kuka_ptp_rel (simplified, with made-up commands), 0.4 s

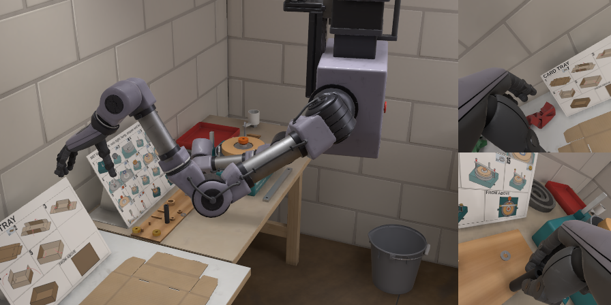R joints 25 0 52 -37 -68 82, 567 -370 72, 0 0 -100, 34 -94 0, 8, tips 15 33 124, 21 57 125, 5 56 126, -11 40 63, -27 37 57. L joints 54 27 96 28 -112 3, 593 425 527, 0 0 -100, -100 0 0, 96, tips 15 12 123, 26 -105 124, 5 -106 125, -16 -106 122, -40 -102 103. Torso joints 663. Base. Camera -54 1637 1202, 22 -88 -43, -97 -23 -1

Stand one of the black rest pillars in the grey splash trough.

R: PTP_REL {A1 -4.11, A2 2.38, A3 17.07, A4 6.10, A5 -6.06, A6 -14.35}
R: GRIP(0.0)
R: SET_ring({ring_x -0.1, ring_y 0.0, ring_z -2.6})
R: SET_little({little_x -0.1, little_y 0.0, little_z -2.3})
